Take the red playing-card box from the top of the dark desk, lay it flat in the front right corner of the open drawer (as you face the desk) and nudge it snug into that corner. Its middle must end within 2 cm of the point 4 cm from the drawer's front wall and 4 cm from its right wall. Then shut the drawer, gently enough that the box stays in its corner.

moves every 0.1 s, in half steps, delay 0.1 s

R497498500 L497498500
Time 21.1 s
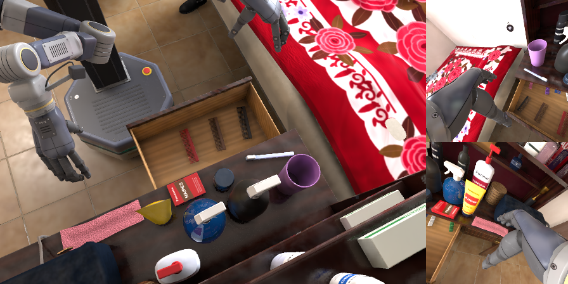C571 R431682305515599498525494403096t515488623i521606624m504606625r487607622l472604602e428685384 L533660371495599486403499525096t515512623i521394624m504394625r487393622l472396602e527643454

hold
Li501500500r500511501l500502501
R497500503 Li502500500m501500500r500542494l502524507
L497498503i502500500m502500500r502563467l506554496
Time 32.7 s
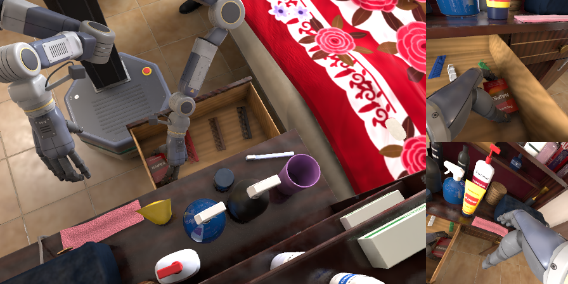C571 R431682305515599498525494403096t515488623i521606624m504606625r487607622l472604602e428685384 L467765319445579473457501590089t515505624i523401625m507401625r490458556l478459551e518690417

Le486530520
Le483532520
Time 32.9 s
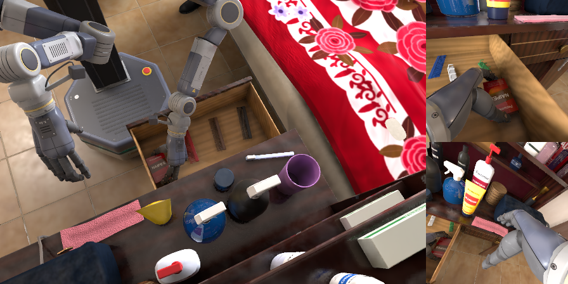C571 R431682305515599498525494403096t515488623i521606624m504606625r487607622l472604602e428686384 L467765319445579473457501590089t515505624i523401625m507401625r490458556l478459551e517694420

Le480536523
Le476540524
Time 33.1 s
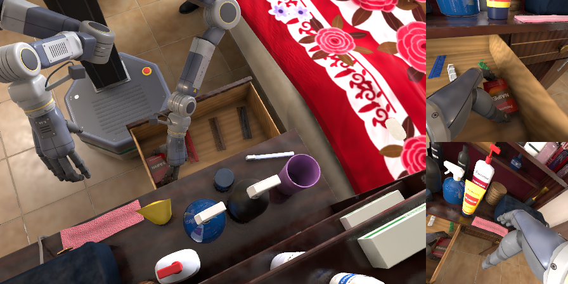C571 R431682305515599498525494403096t515488623i521606624m504606625r487607622l472604602e428685384 L467765319444579473457501590089t515505624i523401625m507401625r490458556l478459551e515697422

Le469544526
Lt500487502i499508502m500506501r500499500e463546523
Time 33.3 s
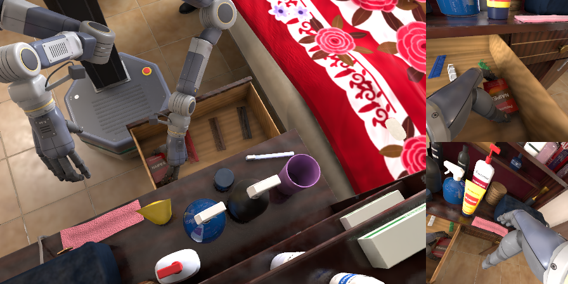C571 R431682305515599498525494403096t515488623i521606624m504606625r487607622l472604602e428686384 L467765319444579473457500590089t515505624i523401625m507401625r490458556l478459551e513702426

Lt500495501i500503501m500502500e475530514
Lt500501500i500499500m500499500r500501500
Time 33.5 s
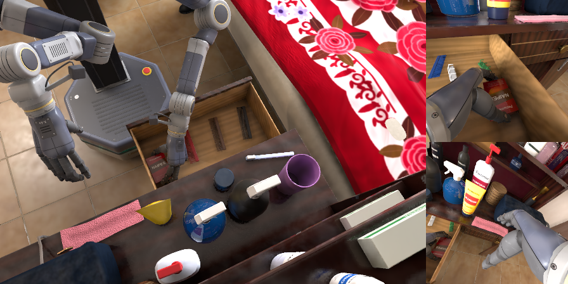C571 R431682305515599498525494403096t515488623i521606624m504606625r487607622l472604602e428686384 L467765319444579473457500590089t515505624i523401625m507400625r490457556l478459551e508707429

L497498500504500496500t500502500i500498500m500498500r500501500
L497496500510502493500t500502500i500497500m500497500
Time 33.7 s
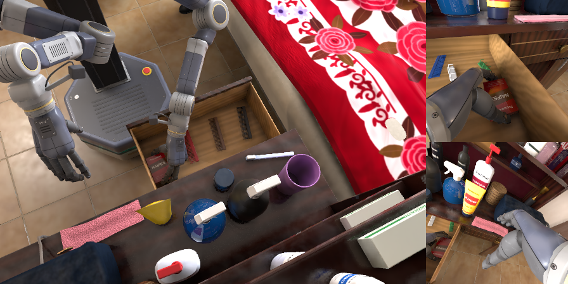C571 R431682305515599498525494403096t515488623i521606624m504606625r487607622l472604602e428686384 L467765319445579474457500590093t515507624i523399625m507399625r490458556l478459551e507708429

L497494500515502487500t500502500i500497500m500496500
L499492499521500481500t500504499i500496499m499495500r500502502l501502502
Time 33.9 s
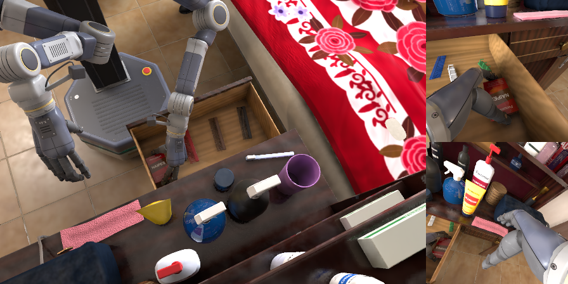C571 R431682305515599498525494403096t515488623i521606624m504606625r487607622l472604602e428686384 L467765319447582478458498591096t515509624i524397625m508398625r490458556l478459551e507708428

L501488496527500487500i500498499m498495500r500501506l501502505
L506486494530500498500m498496500r500500505l500500504
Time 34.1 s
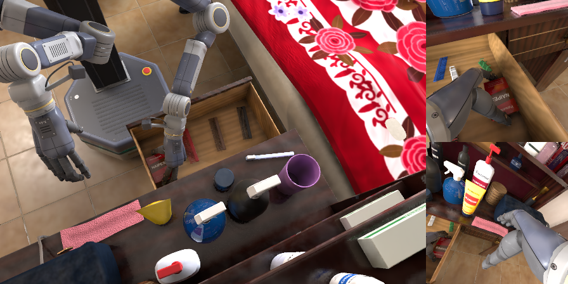C571 R431682305515599498525494403096t515488623i521606624m504606625r487607622l472604602e428686384 L467764319453587485458492590096t515511623i524395625m508395625r490459557l479460552e507707425

L508484494528500508500r500500503l500500503
L506484494526500514500m498498500r500500502l500500502
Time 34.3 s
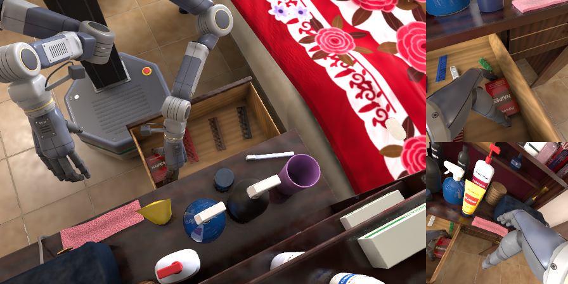C571 R431682305515599498525494403096t515488623i521606624m504606625r487607622l472604602e428686384 L468762318452588495458482589096t515512623i524395624m507393625r490459561l478460555e510703419

L504488496521500513500m498499500r500500502
L503492497514500508500m498500500r500500502l500500502
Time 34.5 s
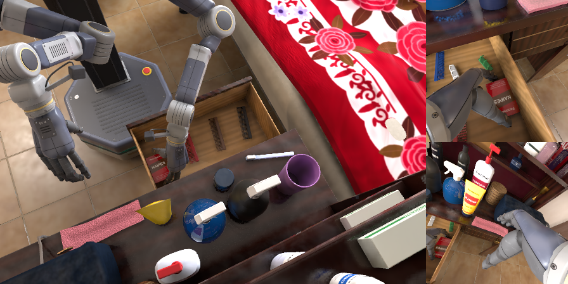C571 R431682305515599498525494403096t515488623i521606624m504606625r487607622l472604602e428686384 L469761318448585503459471587096t515513623i524394624m506392625r490459562l478461557e511700414

L501496499507500504500r500500502
Lm498501500r500500502l500500502
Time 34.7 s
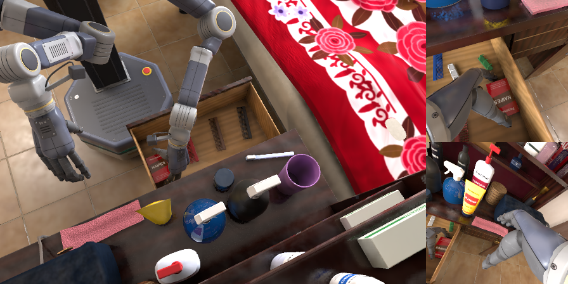C571 R431682305515599498525494403096t515488623i521606624m504606625r487607622l472604602e428686384 L469760318445583507460467585096t515513623i524394624m506392625r490459564l478461558e511698412

Lm499502500r500500502
Ll501500501
hold
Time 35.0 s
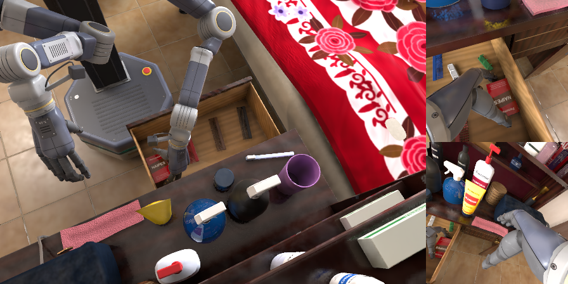C571 R431682305515599498525494403096t515488623i521606624m504606625r487607622l472604602e428686384 L469760318445583507460466585096t515513623i524394624m505393625r490459565l478461559e511698411

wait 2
L497500503m500501500
Lm500502501
hold
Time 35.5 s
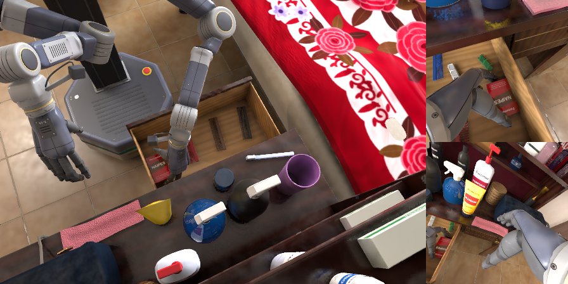C571 R431682305515599498525494403096t515488623i521606624m504606625r487607622l472604602e428686384 L469760318445583507460466585096t515513623i524394624m506393625r490459566l479461559e511698412

Lm500501501
hold
L493500504t500493502i500512502m500508500
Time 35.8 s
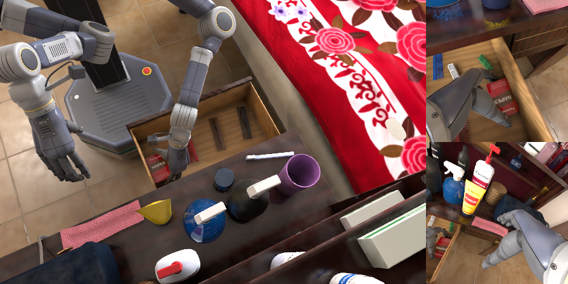C571 R431682305515599498525494403096t515488623i521606624m504606625r487607622l472604602e428686384 L469760318445583507460466585096t515513623i524394624m506394626r490459566l479461559e511698412

L486502514t500488502i500516502m500512500
L483502523i500514501m500511500
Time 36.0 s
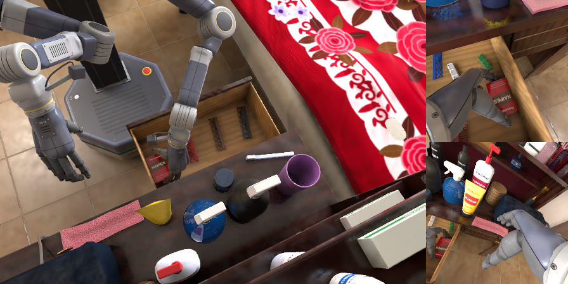C571 R431682305515599498525494403096t515488623i521606624m504606625r487607622l472604602e428686384 L468760319445583507460466585094t515509624i524402626m506399626r490459566l479461559e511698412

L483502526t500489500i500510500m500494500
L482504527t500491499i500502499e503504517
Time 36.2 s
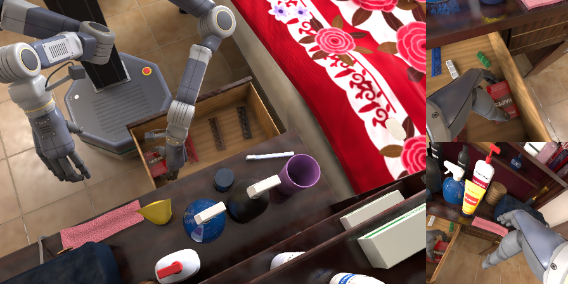C571 R431682305515599498525494403096t515488623i521606624m504606625r487607622l472604602e428686384 L467760321445583507460466585078t515501625i524410626m506405626r490459566l479461559e511699414

L479504527t500491499i500503499
L479506527t500497500i500503500m500497500
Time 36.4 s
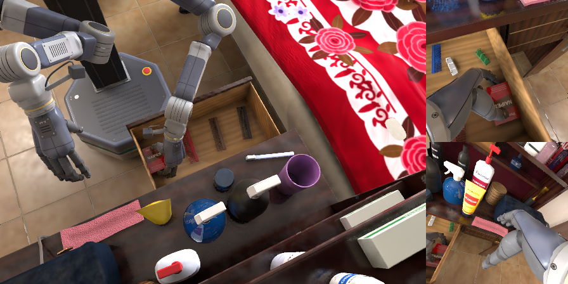C571 R431682305515599498525494403096t515488623i521606624m504606625r487607622l472604602e428685384 L465760324445584506460467585075t515494624i524413625m507396625r490459566l479461559e512700416

L478510528t500499500i500502500m499504500
L480510526t500494500i500504500m499509501r500500499l500500499
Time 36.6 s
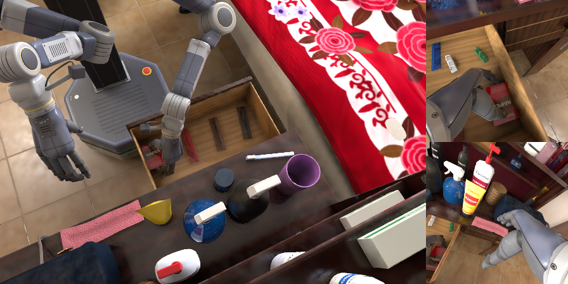C571 R431682305515599498525494403096t515488623i521606624m504606625r487607622l472604602e428686384 L463760326446584506459468586073t515492624i524415625m508394625r490459566l479461559e512700418

L485508521r500500497l500500497
L489506517t501492500i500505500m498508501
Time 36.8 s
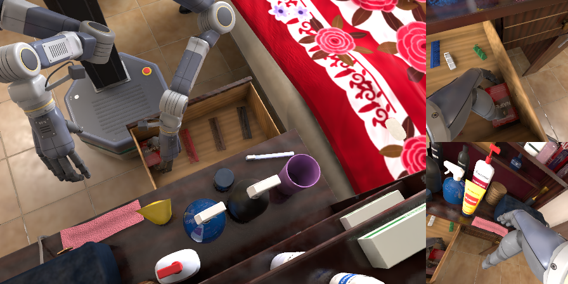C571 R431682305515599498525494403096t515488623i521606624m504606625r487607622l472604602e428686384 L462761329446584506460468586067t515489624i524416625m508398625r490459565l479461559e511702420

L492506517t501492499i500504500m498507500r500500497l500500497
L493504513t500493499i500504500m499507500r500500497l500500498
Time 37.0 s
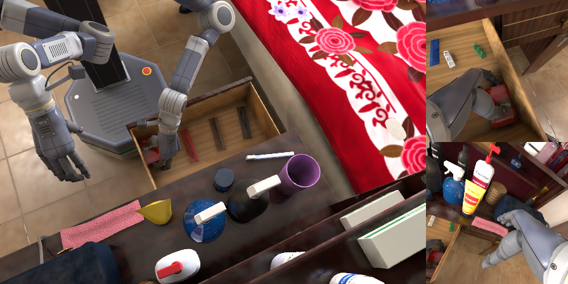C571 R431682305515599498525494403096t515488623i521606624m504606625r487607622l472604602e428686384 L461761330445584506460468586059t515485624i524419625m508403625r490459563l479461557e511702421

Lt499507500i500497500m499512500r500500502l500500502
Li500497500m499512500r500501503
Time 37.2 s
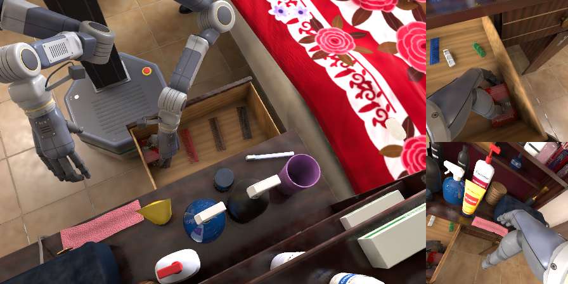C571 R431682305515599498525494403096t515488623i521606624m504606625r487607622l472604602e428686384 L461761331445584506460467585053t515481624i524418625m507407625r491459561l479460555e511703422

L496502504i500497500m500507500
Lr500500502l500500502
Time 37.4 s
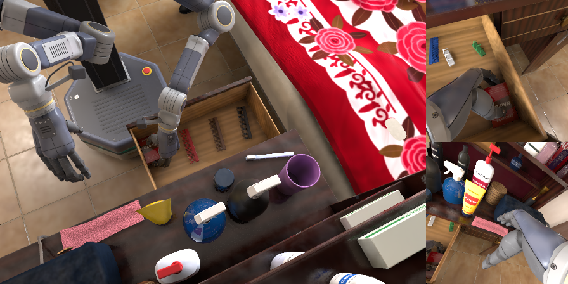C571 R431682305515599498525494403096t515488623i521606624m504606625r487607622l472604602e428686384 L461762331445583507460467585059t515489624i524415625m506414625r491460564l479461558e511703422

Li500500501
Li500501500e494506500
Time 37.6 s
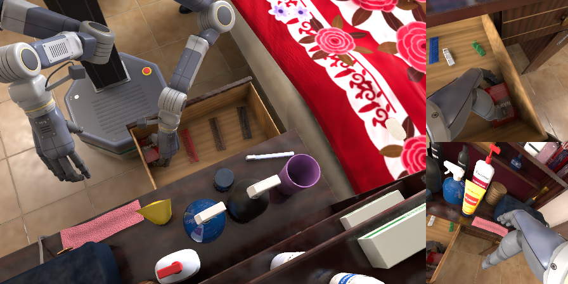C571 R431682305515599498525494403096t515488623i521606624m504606625r487607622l472604602e428686384 L461762331445583507460466585061t514490624i524415625m507414625r491460565l479461559e511703422

Lm500504500e476530510
Le458550517
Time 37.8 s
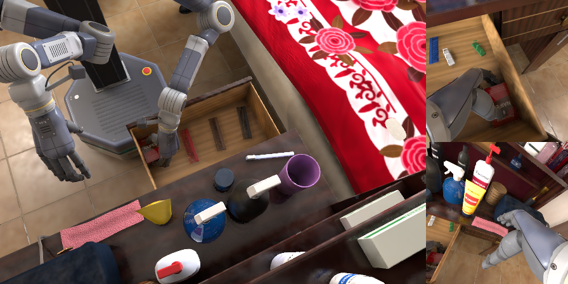C571 R432682305515599498525494403096t515488623i521606624m504606625r487607622l472604602e428685384 L461762331445583507460466585060t514490624i524415626m507414625r491460566l479461559e511703422

Lm500505500e449554517
Le444550514
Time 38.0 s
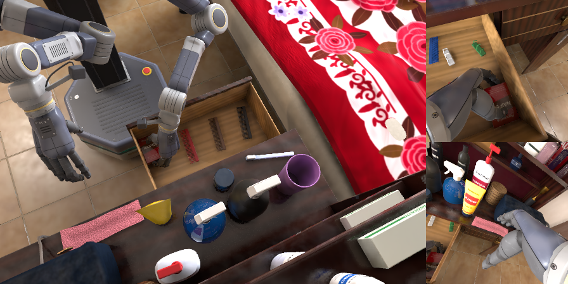C571 R431682305515599498525494403096t515488623i521606624m504606625r487607622l472604602e428686384 L461762331445583507460466585060t514490624i524415625m507414625r491460566l479461559e506708424

Le442544510
L496500501m499505500e442540507
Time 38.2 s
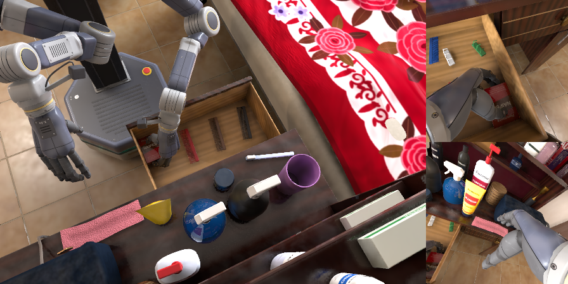C571 R431682305515599498525494403096t515488623i521606624m504606625r487607622l472604602e428685384 L461762331445583507460466585060t514490624i524415625m507414625r491460566l479461559e500714426

Le442536505
Lm500506500e445532502
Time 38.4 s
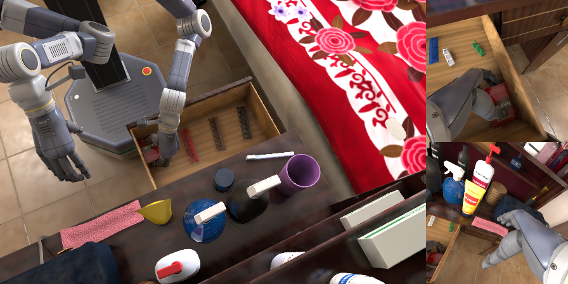C571 R431682305515599498525494403096t515488623i521606624m504606625r487607622l472604602e428685384 L461762331445583507460466585060t514490624i524416625m506414625r491460566l479461559e494718427

Le446526500
Le449522497
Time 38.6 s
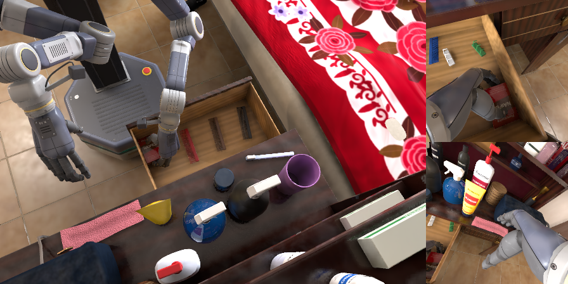C571 R431682305515599498525494403096t515488623i521606624m504606625r487607622l472604602e428686384 L461762331445583507460467585060t514490624i524416625m506415626r491460566l479461559e488722428

Le453518496
Le456516496
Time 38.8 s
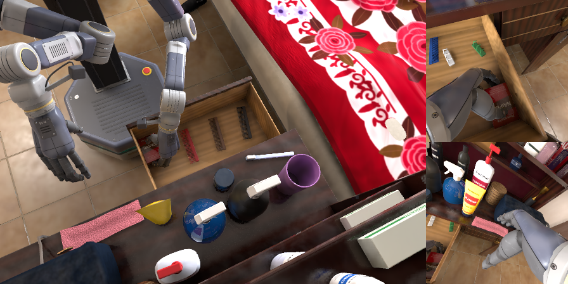C571 R431682305515599498525494403096t515488623i521606624m504606625r487607622l472604602e428685384 L461762331445583507460466585060t514490624i524416625m506415626r491460566l479461559e482724428

Le459512496
Lm500506499e463510495
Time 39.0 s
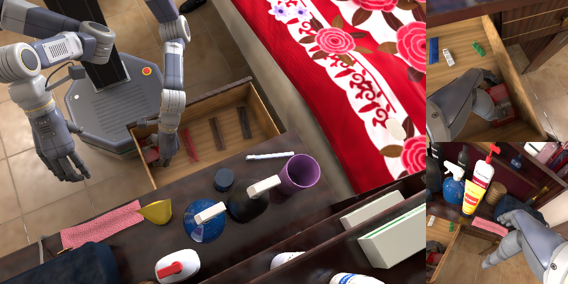C571 R431682305515599498525494403096t515488623i521606624m504606625r487607622l472604602e428686384 L461762331445583507460466585060t514490624i524416625m506415626r491460566l479461559e477726427

Le466508495
L500494500e476504490
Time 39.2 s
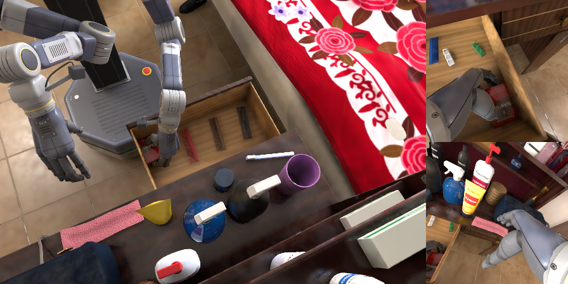C571 R431682305515599498525494403096t515488623i521606624m504606625r487607622l472604602e428686384 L461762331445583507460467585059t514490624i524416625m506415626r491460566l479461559e473727427

L507482493
L513460493497500500500
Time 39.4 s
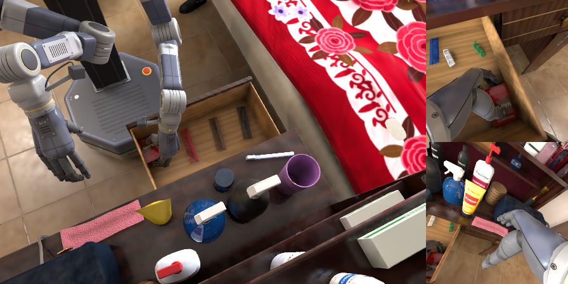C571 R431682305515599498525494403096t515488623i521606624m504606625r487607622l472604602e428685384 L461761331445583507460466585059t514490624i524416625m506416625r491460566l479461559e470728426

L514432503489498497500
L511412514482496493500m500499500
